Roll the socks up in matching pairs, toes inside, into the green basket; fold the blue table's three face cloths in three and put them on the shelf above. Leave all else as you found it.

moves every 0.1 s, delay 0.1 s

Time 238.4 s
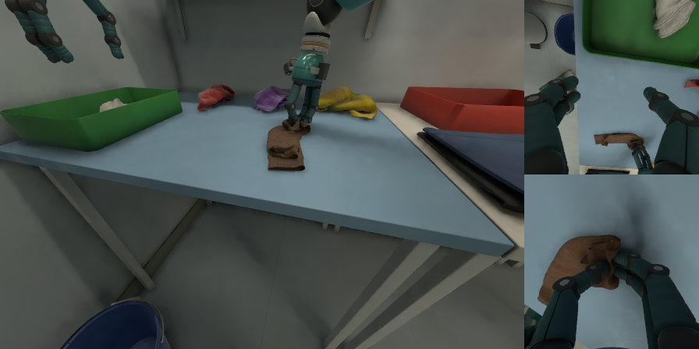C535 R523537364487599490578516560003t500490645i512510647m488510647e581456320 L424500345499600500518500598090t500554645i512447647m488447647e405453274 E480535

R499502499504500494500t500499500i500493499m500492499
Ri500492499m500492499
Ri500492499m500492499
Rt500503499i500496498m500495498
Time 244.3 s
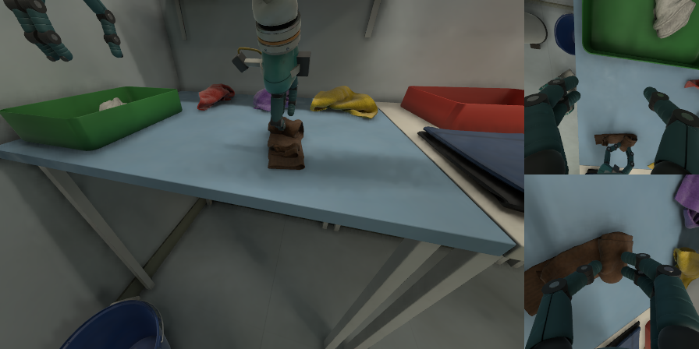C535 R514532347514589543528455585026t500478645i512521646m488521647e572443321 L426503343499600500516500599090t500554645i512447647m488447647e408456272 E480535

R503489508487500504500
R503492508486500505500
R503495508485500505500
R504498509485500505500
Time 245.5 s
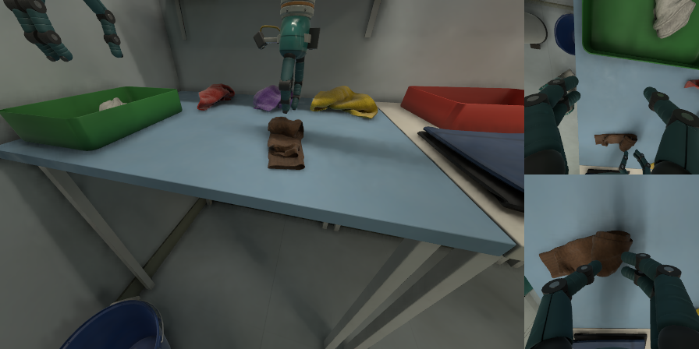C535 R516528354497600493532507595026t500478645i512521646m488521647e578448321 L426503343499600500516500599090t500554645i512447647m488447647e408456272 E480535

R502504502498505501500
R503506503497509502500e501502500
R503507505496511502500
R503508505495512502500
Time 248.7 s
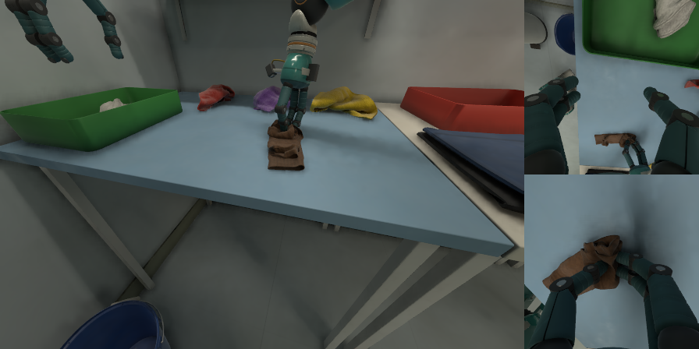C535 R514537356487598484559521578008t500487645i512512647m488512648e576452322 L424500345499600500518500598090t500554645i512447647m488447647e405453274 E480535

R498502498506500496500i500493499m500491498
R499502498506500495500i500492499m500491498
R499502498504500497500i500492499m500492499e496493500
Ri500492499
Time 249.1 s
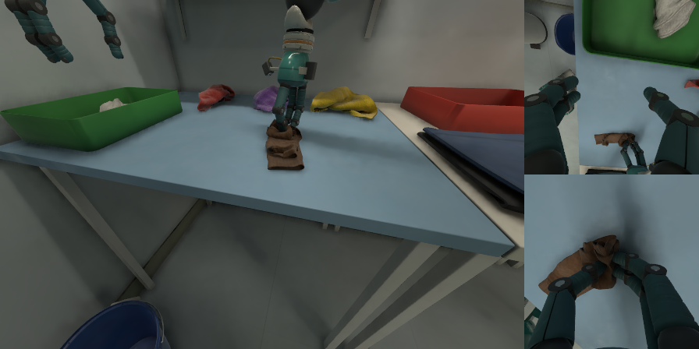C535 R514536355493599491560511579006t500484646i512507648m488507648e575449321 L424500345499600500518500598090t500554645i512447647m488447647e405452274 E480535

Rt500504499i500495498m500495498
Rt500509497i500493496m500492496
Rt500510497i500493496
hold
hold
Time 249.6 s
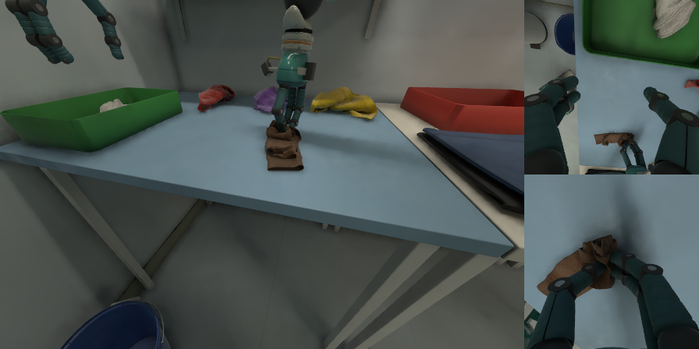C535 R514537355493599492560511579003t500484646i512505647m488504648e575449321 L424500345499600500518500598090t500554645i512447647m488447647e405453274 E480535

R501501500501500498500
R500499499504499496500
R500496498507498495500
R499492497509497494500
R499490496510496493500
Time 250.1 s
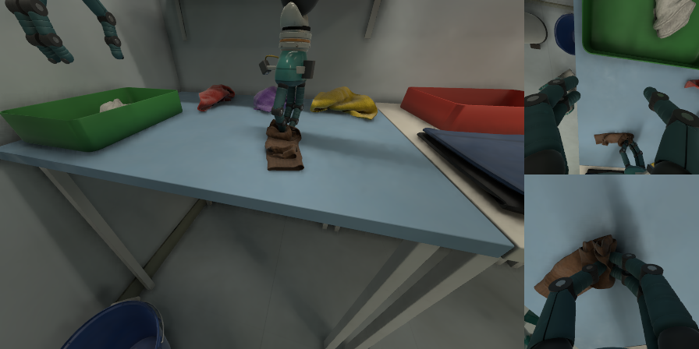C535 R514535355498600499559502581002t500485646i512505647m488504648e574446321 L424500345499600500518500598090t500554645i512447647m488447647e405453274 E480535

R498489494510495493500
R498490494510495493500
R497491494510495493500
R497492493511495493500
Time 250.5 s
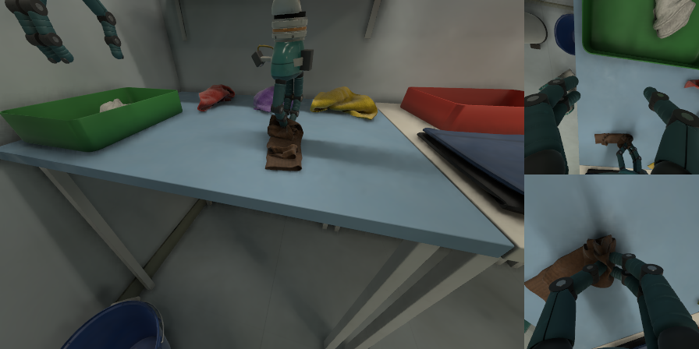C535 R514531353508599514552484584002t500485645i512505647m488504648e571440321 L424500345499600500518500598090t500554645i512447647m488447647e405453274 E480535

R498493492511495494500
R498495492511495494500
R498496492512496493500
R497497492512496494500
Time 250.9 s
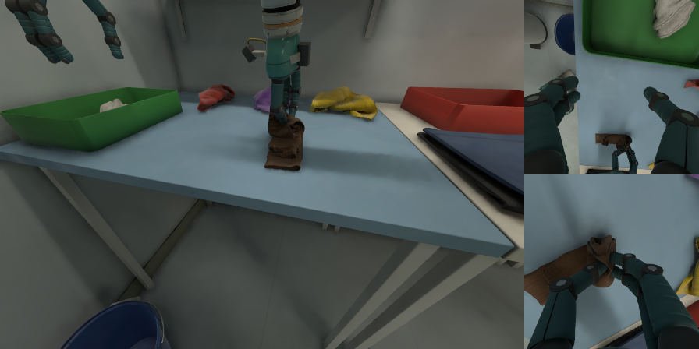C535 R513528350515595529545467583002t500486645i512505647m488504648e568437320 L424500345499600500518500598090t500554645i512447647m488447647e405453274 E480535

R497498492512496494500e483492500
R498499490511495495500
R498500489510494496500
R499502489507493497500
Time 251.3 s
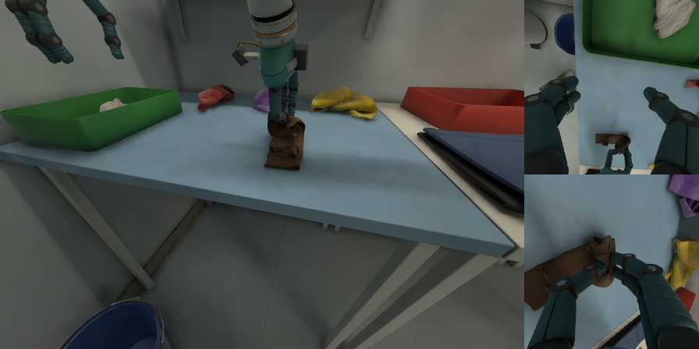C535 R512527347521586546536449578001t500486645i512505647m488504648e562435320 L424500345499600500518500598090t500554645i512447647m488447647e405453274 E480535

R499504490505493497500
R498506490505493498500
R498507489505493498500
R499507490506493498500
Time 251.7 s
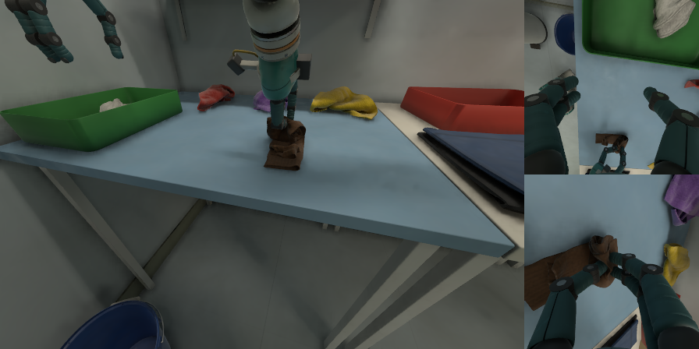C535 R511529342518580558524439576001t500486645i512505647m488504648e557436321 L424500345499600500518500598090t500554645i512447647m488447647e405453274 E480535

R499508491506494498500
R499508491506495499500
R498507491506495499500
R498507492505495499500
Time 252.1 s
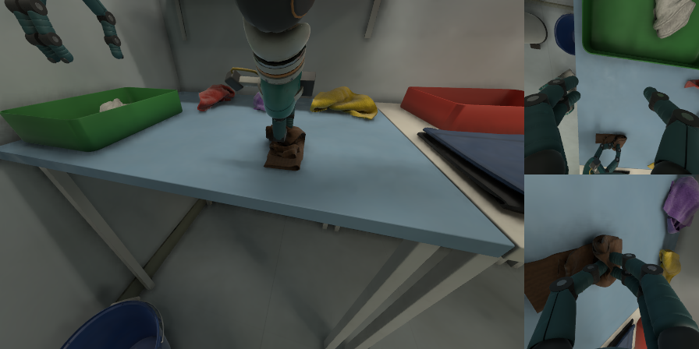C535 R511531339515574565517433572001t500486645i512505647m488504648e554438322 L424500345499600500518500598090t500554645i512447647m488447647e405453274 E480535

R499506492503496500500
R500504494502498500500
R500503496502498500500
R499502498
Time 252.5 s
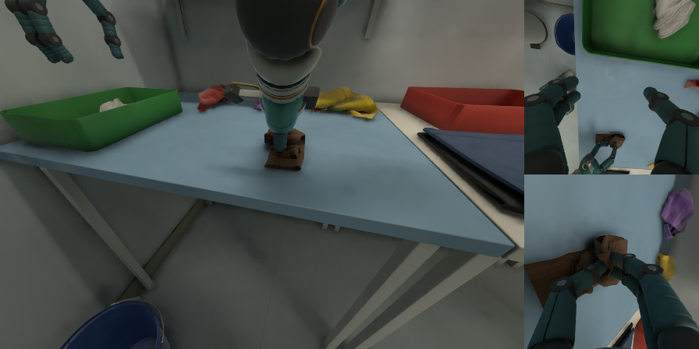C535 R510533336512570570512429569001t500486645i512505647m488504648e550441322 L424500345499600500518500598090t500554645i512447647m488447647e405453274 E480535

hold
hold
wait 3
R501499501
R501498502t500503499i500499498m500499498
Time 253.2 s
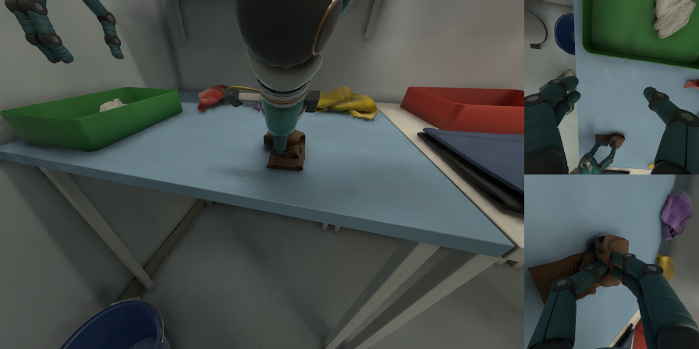C535 R510534335511569571511428569001t500486645i512505647m488504648e550442322 L424500345499600500518500598090t500554645i512447647m488447647e405453274 E480535

R501497502499500500500t500497500i500509499m500509499
R500497502498500500500t500492500i500515499m500516499
R500497501497500500500t500492500i500515499m500515499
R500497501t500494500i500510500m500510500
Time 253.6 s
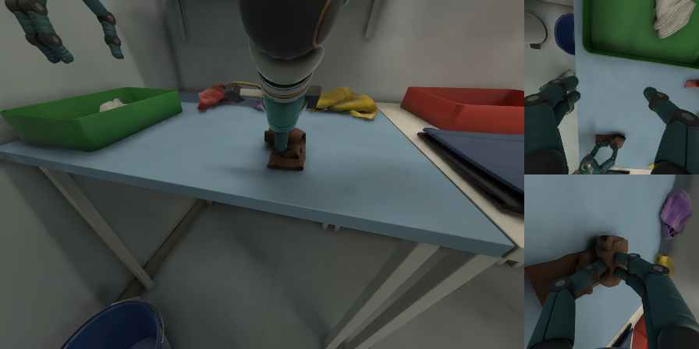C535 R510533336511571570511429570012t500483645i512512646m488512647e551441322 L424500345499600500518500598090t500554645i512447647m488447647e405453274 E480535

R500496501497500500500t500498500i500504500m500504500
R500497501496500501500
R500497500494500501500
R500497498492500501500
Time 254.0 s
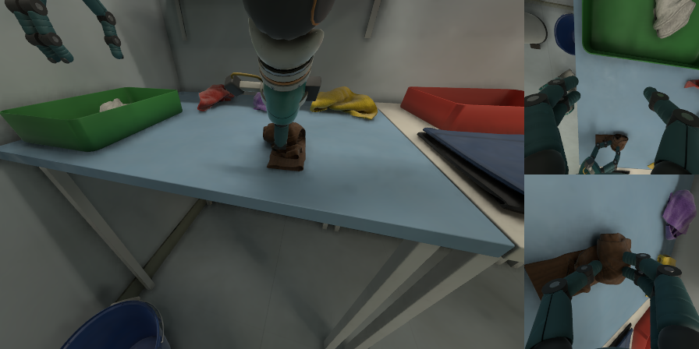C535 R510531336511575566512433574026t500478645i512521646m488521646e555438321 L424500345499600500518500598090t500554645i512447647m488447647e405453274 E480535

R499497498490500501500
R500497498489500502500
R500497499488500502500
R501496501488500501500
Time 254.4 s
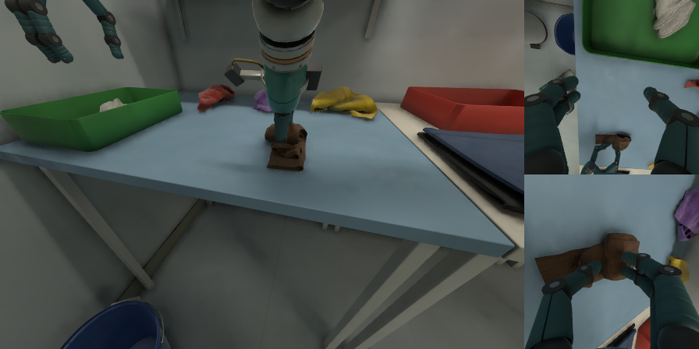C535 R510530335509583555513444582026t500478645i512521646m488521646e560435321 L424500345499600500518500598090t500554645i512447647m488447647e405453274 E480535

R500493503489500501500
R501490505489500502500
R502489507488500502500e516490494
R502489507487500502500
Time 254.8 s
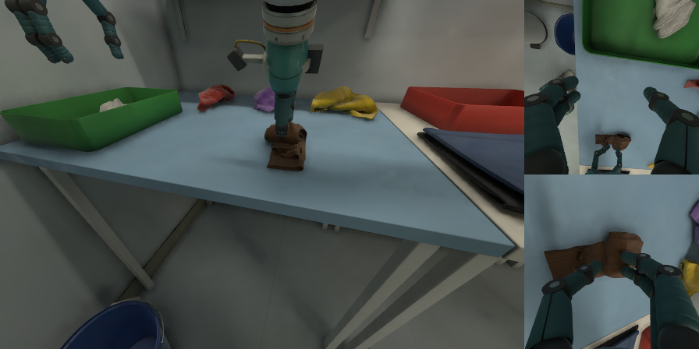C535 R510527336507591540515459590026t500478645i512521646m488521646e567432319 L424500345499600500518500598090t500554645i512447647m488447647e405453274 E480535

R501491508487500502500
R501495508486500502500
R502498510485500502500
R502499511484500502500
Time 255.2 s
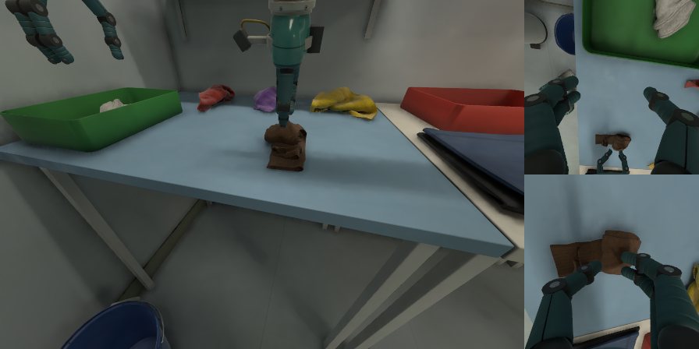C535 R511524339503598518516481597026t500478645i512521646m488521646e574431317 L424500345499600500518500598090t500554645i512447647m488447647e405453274 E480535

R502501511483500502500
R502502511483500503500
R501502507489500502500
hold
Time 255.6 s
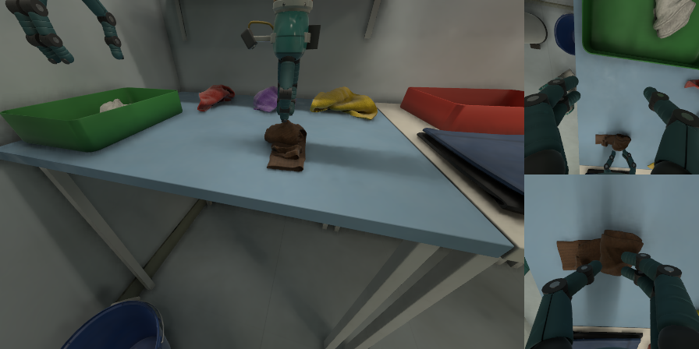C535 R511524343499600494516506598026t500478645i512521646m488521646e574437319 L424500345499600500518500598090t500554645i512447647m488447647e405453274 E480535

hold
hold
R501501502499502500500t500498500i500502500m500502500
R502502504498505500500
